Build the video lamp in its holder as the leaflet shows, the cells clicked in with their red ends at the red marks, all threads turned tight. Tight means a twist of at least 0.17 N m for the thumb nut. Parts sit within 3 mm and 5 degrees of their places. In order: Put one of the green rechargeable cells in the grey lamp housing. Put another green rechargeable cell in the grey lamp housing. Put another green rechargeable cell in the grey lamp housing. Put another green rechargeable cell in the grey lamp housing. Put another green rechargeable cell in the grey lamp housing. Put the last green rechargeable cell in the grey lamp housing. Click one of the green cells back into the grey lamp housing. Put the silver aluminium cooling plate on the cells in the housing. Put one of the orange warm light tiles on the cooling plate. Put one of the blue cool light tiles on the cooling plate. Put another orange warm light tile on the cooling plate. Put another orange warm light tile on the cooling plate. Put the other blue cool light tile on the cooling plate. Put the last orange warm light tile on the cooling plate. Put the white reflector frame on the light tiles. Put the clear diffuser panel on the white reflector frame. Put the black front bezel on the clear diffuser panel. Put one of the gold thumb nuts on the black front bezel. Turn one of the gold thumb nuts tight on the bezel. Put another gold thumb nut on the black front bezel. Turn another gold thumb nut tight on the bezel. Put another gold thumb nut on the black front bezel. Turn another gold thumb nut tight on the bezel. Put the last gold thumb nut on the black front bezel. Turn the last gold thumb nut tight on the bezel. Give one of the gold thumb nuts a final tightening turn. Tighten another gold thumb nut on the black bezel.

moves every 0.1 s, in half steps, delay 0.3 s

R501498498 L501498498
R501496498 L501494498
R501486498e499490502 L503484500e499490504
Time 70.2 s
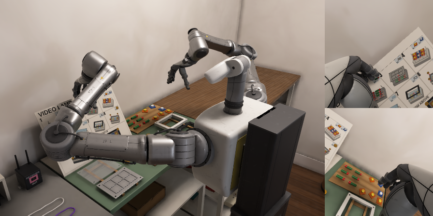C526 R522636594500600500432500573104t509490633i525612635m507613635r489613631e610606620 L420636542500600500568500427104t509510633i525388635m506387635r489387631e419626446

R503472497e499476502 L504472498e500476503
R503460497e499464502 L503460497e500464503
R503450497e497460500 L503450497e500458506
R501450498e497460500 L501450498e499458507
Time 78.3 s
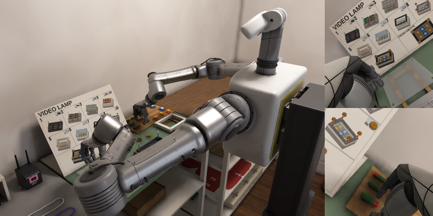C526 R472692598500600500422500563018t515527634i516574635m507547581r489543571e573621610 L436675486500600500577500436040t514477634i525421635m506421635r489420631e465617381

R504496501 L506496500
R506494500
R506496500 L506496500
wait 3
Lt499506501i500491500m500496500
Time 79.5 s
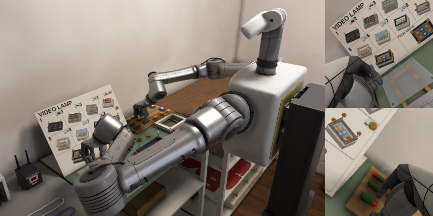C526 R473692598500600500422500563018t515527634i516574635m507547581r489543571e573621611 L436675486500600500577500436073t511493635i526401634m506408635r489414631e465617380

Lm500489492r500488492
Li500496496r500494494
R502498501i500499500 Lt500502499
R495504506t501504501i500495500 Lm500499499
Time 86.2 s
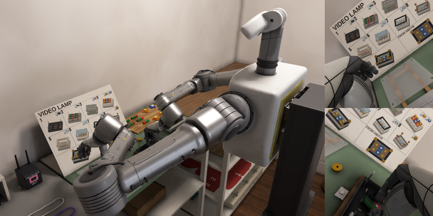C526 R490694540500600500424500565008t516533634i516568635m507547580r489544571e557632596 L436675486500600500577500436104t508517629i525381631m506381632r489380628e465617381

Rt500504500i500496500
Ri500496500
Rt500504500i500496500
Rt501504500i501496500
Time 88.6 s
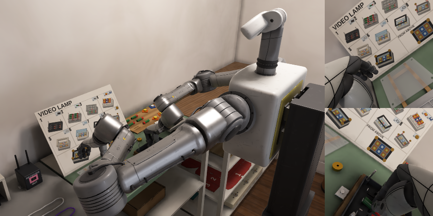C526 R489695540500600500424500565000t518545634i519556636m507547571r489545564e557632595 L436675486500600500577500436104t508517629i525381631m506381632r489380628e465617381

Rt501516494i503483493r500500501
Rt502517494i503482493
Rt502518493i503481492
R502500501t503513495i503486494m500501497r500501497
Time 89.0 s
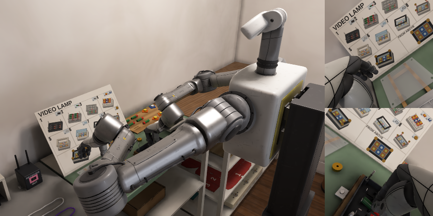C526 R490694540500600500424500565000t518545634i518556636m507547573r489545565e558632595 L436675486500600500577500436104t508517629i525381631m506381632r489380628e465617381

Rt501504498i501495498m500500497
Rt500502499i500496499m500501497
Ri500496499m499500500r499500500
Rt501503499m500500502r500499501
R503498500t501503499i501497499r500499502
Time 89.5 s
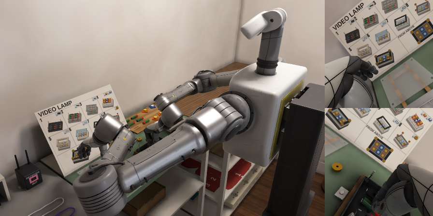C526 R489694540500600500424500565000t518544634i518557636m507548570r489546563e558632595 L436675486500600500577500436104t508517629i525381631m506381632r489380628e465617381

R503494500t500497499i500503500m500500503r500499503
R503492500t498487500i498515502m500500506r500499505
Rt497483500i497524502m500500507r500499506
R502496501i498519500
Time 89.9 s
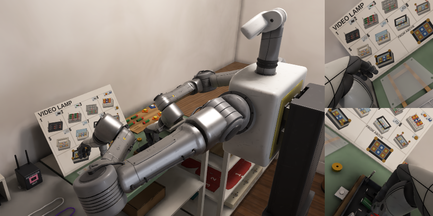C526 R489694540500600500424500565000t517542634i519555636m507547573r489544565e557632595 L436675486500600500577500436104t508517629i525381631m506381632r489380628e465617381

R499494507i499511498m500500503
R495490519i500503497r500500501
R484484547
R473480579500498500500
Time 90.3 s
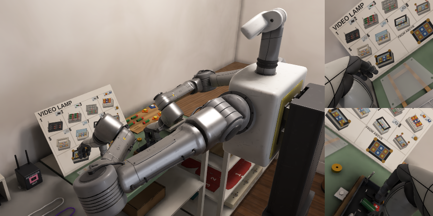C526 R489693540500600500424500565018t515526634i517574637m507547580r489543571e557632596 L436675486500600500577500436104t508517629i525381631m506381632r489380628e465617381

R461482608t500501500e536468541
R454488629500498500500e540474539
R448492639499498502500e538480532
R448496642500498503500
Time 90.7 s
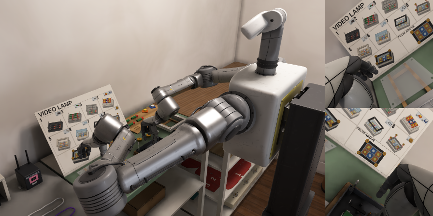C526 R483690555501600500424501565020t514525634i516576636m507547581r489543571e562626602 L436675486500600500577500436104t508517629i525381631m506381632r489380628e465617381

R450498641500498503500
R451502633
R457506616500498503500
R468512588
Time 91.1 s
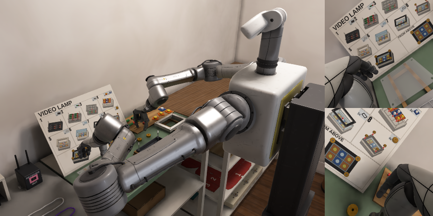C526 R471689585501600499423501563019t515526634i516576636m507547581r489543571e568621608 L436675486500600500577500436104t508517629i525381631m506381632r489380628e465617381

R483512554
R495508525
R499502507
R502500501502500501500
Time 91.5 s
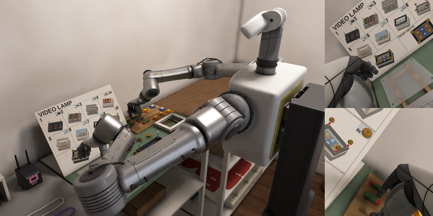C526 R464692604501600499422501563019t515526634i516576636m507547581r489543571e567620607 L436675486500600500577500436104t508517629i525381631m506381632r489380628e465617380

hold
hold
R496506505t500502500i499497500
R489512509t501505500i500495500
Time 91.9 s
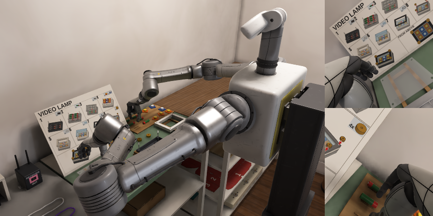C526 R463692605500600500422500563019t515526634i516576636m507547581r489543571e567621607 L436675486500600500577500436104t508517629i525381631m506381632r489380628e465617380

R485522511i500494500
R485528511t501504500i501494500
R492526509t500504500i500494500
R499518502i500494500
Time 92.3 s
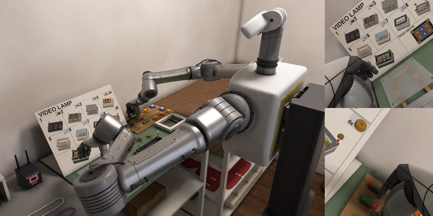C526 R461695607500600500422500562013t515530634i516572636m507547580r489543571e565622605 L436675486500600500577500436104t508517629i525381631m506381632r489380628e465617380

Rt501504500i501494500
Rt501504500i501494500
Rt501504500i501494500
R504500501t500501500i500497499
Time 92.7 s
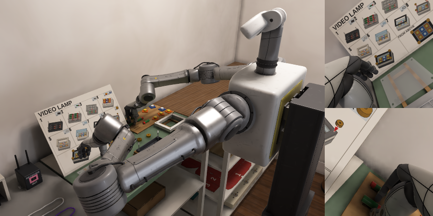C526 R459699608500600500422500563005t516534634i517564636m507547580r489543571e564624603 L436675486500600500577500436104t508517629i525381631m506381632r489380628e465617380

Rt502510497i502488495m500500498r500500499
Rt502521492i504478490m500500496r500500497
Rt503528488i505472486
R503498500t503527489m500500497r500500497
